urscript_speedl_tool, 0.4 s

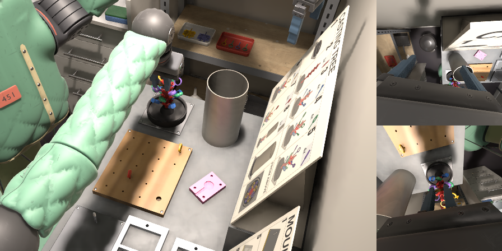R -33 743 770, 7 97 24, -95 -1 33, 22. L 294 578 807, 0 100 0, -58 0 -81, 110. Camera 899, 3 76 65, 100 -5 0

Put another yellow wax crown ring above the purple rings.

speedl(in_tool([-0.011, -0.002, 0.013, -0.01, 0.03, -0.03]), a=5) # right
rq_move(207) # right
speedl(in_tool([0.000, 0.000, 0.000, 0.00, 0.00, 0.00]), a=5) # left
rq_move(0) # left
